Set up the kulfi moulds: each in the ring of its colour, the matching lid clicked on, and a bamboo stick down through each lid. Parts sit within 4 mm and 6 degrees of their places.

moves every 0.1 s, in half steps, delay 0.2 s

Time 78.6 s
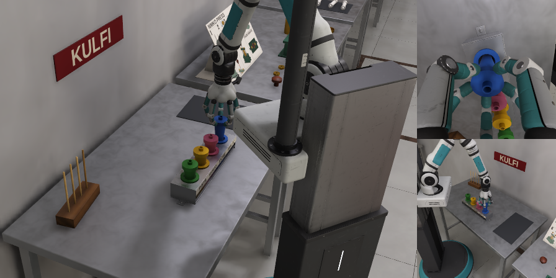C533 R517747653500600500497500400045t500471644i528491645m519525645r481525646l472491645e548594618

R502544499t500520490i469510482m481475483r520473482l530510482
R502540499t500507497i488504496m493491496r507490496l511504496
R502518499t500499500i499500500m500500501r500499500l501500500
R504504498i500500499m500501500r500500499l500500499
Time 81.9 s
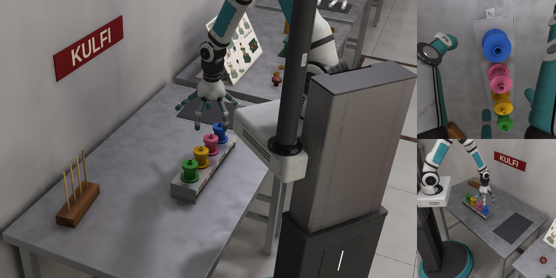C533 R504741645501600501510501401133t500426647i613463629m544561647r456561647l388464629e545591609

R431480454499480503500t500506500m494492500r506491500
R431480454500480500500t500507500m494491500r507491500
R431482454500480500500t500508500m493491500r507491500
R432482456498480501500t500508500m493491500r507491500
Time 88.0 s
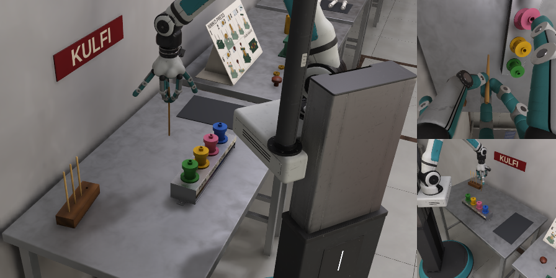C533 R476710626499600499523500403002t500491646i594469643m506508647r495506647l398467639e549584593

R598478559501532497500
R598482559499532498500
R596488558500530500500
R584500551502526499500
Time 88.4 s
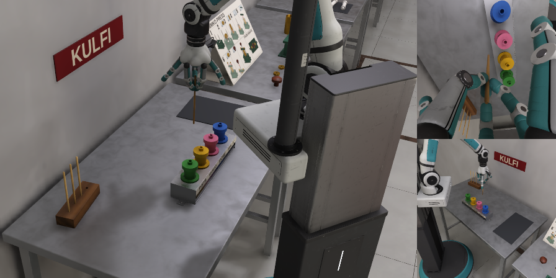C533 R496706639500600500499500400002t500491646i594469643m506508647r495506647l398467639e561580592

R565510539501522497500
R536510523501512497500
hold
hold
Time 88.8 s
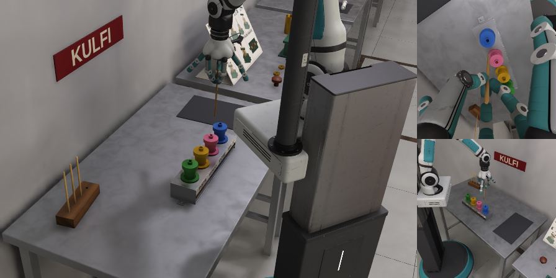C533 R514706650499600500479500402002t500491646i594469643m506508647r495506647l398467639e568578592

R501498497500500500500
R504498498r503497498
R505500502
R514516516
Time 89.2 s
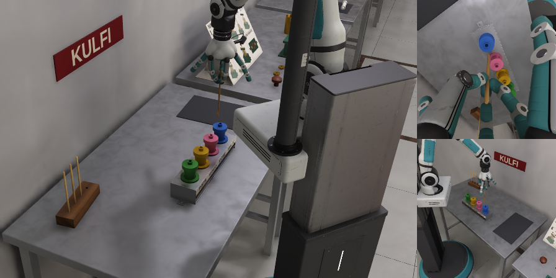C533 R515706651500600500477500403002t500491646i594469643m506508647r495506647l398467639e568578593

R522532530
R517536523
R508532508
R504530498
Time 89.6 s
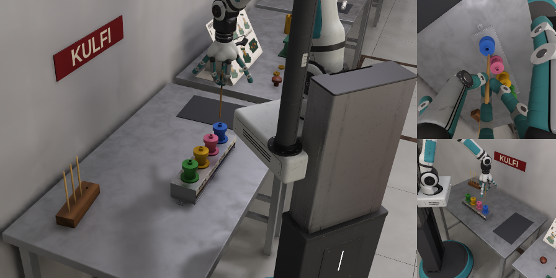C533 R517710654500600500477500403002t500491646i594469643m506508647r495506647l398467639e566579596

R503532497
R502534495
R502534495503500501500
R503520497
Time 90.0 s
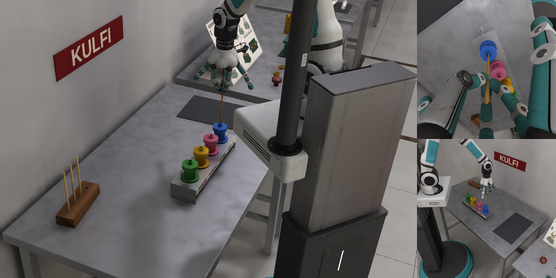C533 R517717655500600500477500403002t500491646i594469643m506508647r495506647l398467639e563581601

hold
hold
hold
R503532497502500499500
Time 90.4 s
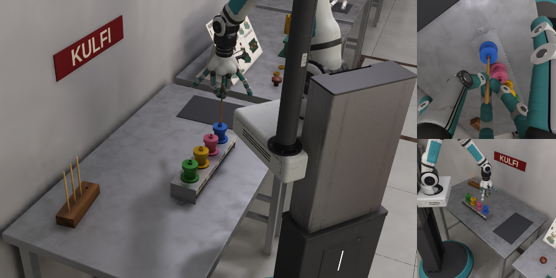C533 R517722655500600501477501403002t500491646i594469643m506508647r495506647l398467639e561582603

R501566493506500499500
R501588493
R502586495504500500500t500504498m497495497r501498499
R503572497t500501499m499498499r500499499
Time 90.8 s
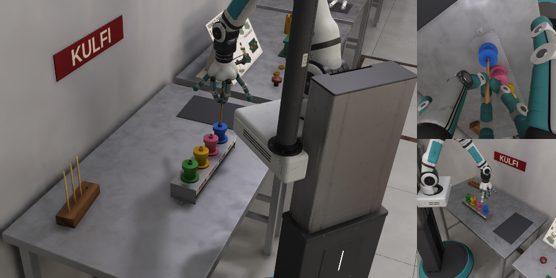C533 R517731654500600503477503403002t500491646i594469643m506508647r495506647l398467639e555586609

R504550498t500499500m500501500r500501500
R504524498
Rt500499500m501501500r500501500
Rr499501500
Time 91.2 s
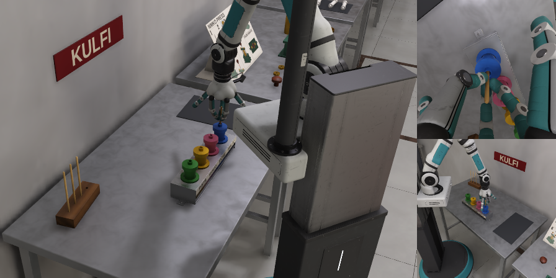C533 R517745654501600504477504403004t500490646i594469643m507509647r494507647l398467639e549592615

Rt500497500m502502500r498502500
Rt500494500i506498496m504505500r495506500l496499497
Rt500494500i512496492m503504500r496506500l494498495
R503476501i513496491m502503500l495498496
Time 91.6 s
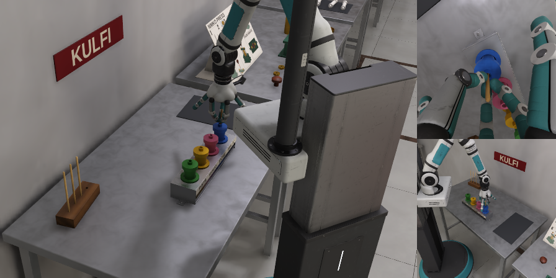C533 R517745653500600505477505403007t500489647i594469643m508510647r494508647l398467639e548592615

R502444499t500498500i512496491l496498497
R489422490500506500500l496499497
R472420475500514500500i505499496l496499497
R445436459498522501500l496499496
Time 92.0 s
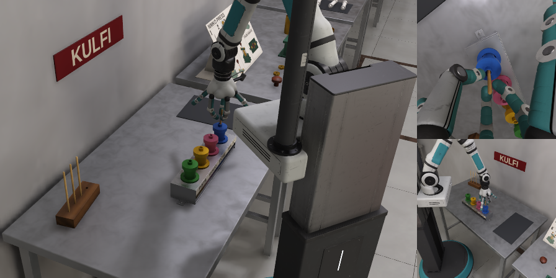C533 R517740654500600505477505403019t500483646i608465634m511514647r490514647l394465635e551589612

R423460444499528503500l496499496
R411478437499532503500i501499499
R409484433498532501500l498499498
R412486434498532501500
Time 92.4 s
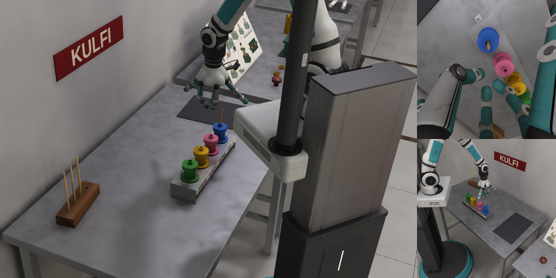C533 R506727646500600505463504407019t500483646i612464630m511514647r490514647l392465634e554584602

R412486434497532503500
R412488434497532503500
R409490433499532503500
R409490433499532503500
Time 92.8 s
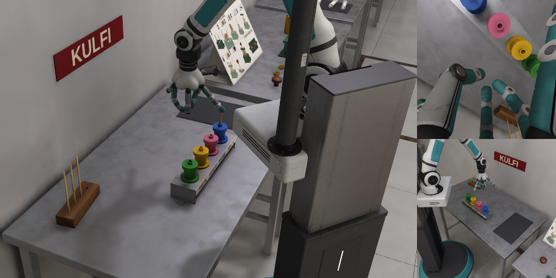C533 R486724631501600504442504419019t500483646i612463630m511514647r490514647l392465634e546586596

R409490433497532503500
R410492435497532503500
R410494435498532501500
R410494435498534501500
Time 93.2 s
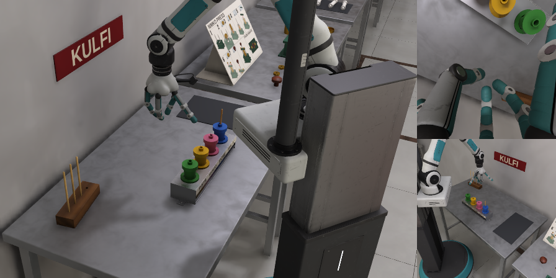C533 R466722617501600503424502435019t500483646i612463629m511514647r490514647l392465634e537590592

R409496433499534503500
R411496432499532503500
R412498434499532503500
R410498435497532503500
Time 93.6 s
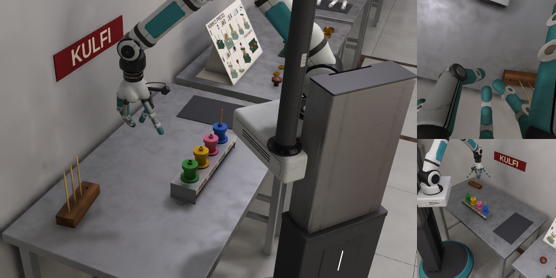C533 R444721601501600502409502458019t500483646i612463629m511514647r490514647l392465634e523599586

R410500435497532503500
R410504435498532501500
R412508434498532501500
R421516441499528503500
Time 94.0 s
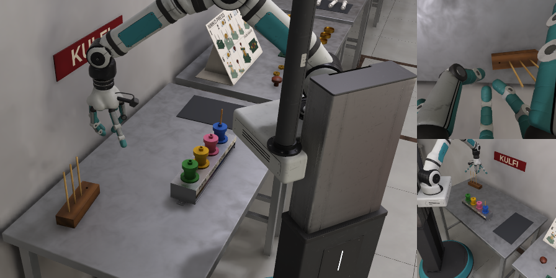C533 R426721589500600501402501478019t500483646i612463629m511514647r490514647l392465634e515607582

R438522453499524503500
R464518472499516503500
R487506490
hold
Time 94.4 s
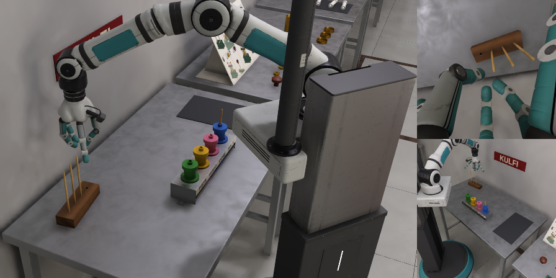C533 R409725576501600500400501499019t500483646i612463629m511514647r490514647l392465634e504623576

hold
R504498498500500500500
hold
R504504498
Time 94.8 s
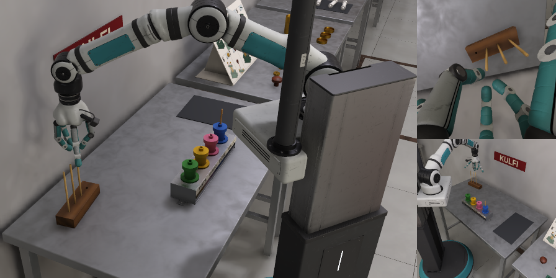C533 R407726575500600500400500502019t500483646i612463629m511514647r490514647l392465634e503625576

R503520501
R503542501
R504564500
R504572498t500502500m498498500r502498500l495498495
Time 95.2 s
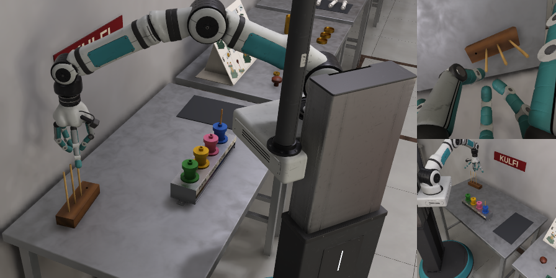C533 R407728575500600500400500502019t500483646i612463629m511514647r490514647l392465634e502626576

R504566498t500505500m496496500r503496500
R504546498m496495500r503496500
R504522500t500505500m496495499r503495499
Rt500505500m496495499r503495499
